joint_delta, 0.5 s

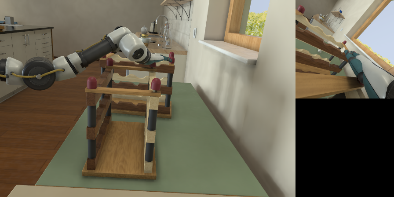R joints 88 8 43 37 -66 -35, 829 -211 228, 39 20 -90, 77 46 44, 30, tips 56 103 75, 27 144 97, 4 153 102, -18 145 98, -40 122 85. Torso joints 180. Base. Camera 306 -1039 455, 49 81 -32, 86 -50 7

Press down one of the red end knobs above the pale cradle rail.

R536504462525507495499t501500500i500499500m500499501r500500500 B500500500
